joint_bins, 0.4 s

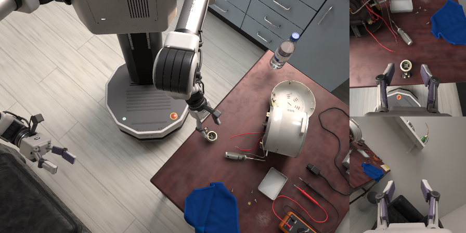R joints 114 26 110 101 -85 -50, 581 -201 314, 56 82 9, 49 -42 77, 63. L joints 107 -17 132 34 53 30, 434 279 99, 47 40 -79, 65 -76 0, 63. Torso joints 731. Camera 736 115 1139, -32 3 -95, 6 100 1

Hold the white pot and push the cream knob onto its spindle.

118 114 118 127 113 111 168 121 122 128 131 137 131 168 128
